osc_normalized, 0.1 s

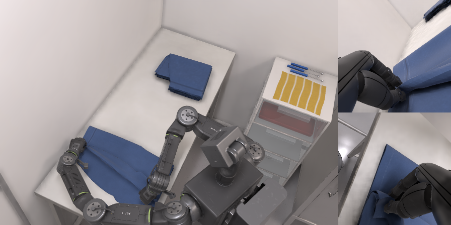R 269 151 848, 22 -48 -85, 6 88 -48, 0, tips 12 32 105, 18 45 106, 3 45 106, -11 39 102, -24 40 92. L 685 231 844, 31 -41 -86, -55 66 -51, 1, tips 13 -31 104, 18 -44 106, 3 -44 106, -11 -38 102, -23 -40 92. Base. Camera -203 638 2268, 43 -47 -77, -67 -74 9

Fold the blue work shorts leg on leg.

[-0.001, 0.004, -0.006, 0.042, 0.018, 0.000, 1.00, 0.000, 0.000, 0.000, 0.000, 0.000, 0.000, 0.000, 0.000, 0.000, 0.000, 0.000, 0.000, 0.000, 0.000, 0.000, -0.003, 0.004, -0.001, 0.042, 0.019, -0.001, 1.00, 0.000, 0.000, 0.000, 0.000, 0.000, 0.000, 0.000, 0.000, 0.000, 0.000, 0.000, 0.000, 0.000, 0.000, 0.000, 0.000, 0.000, 0.000]
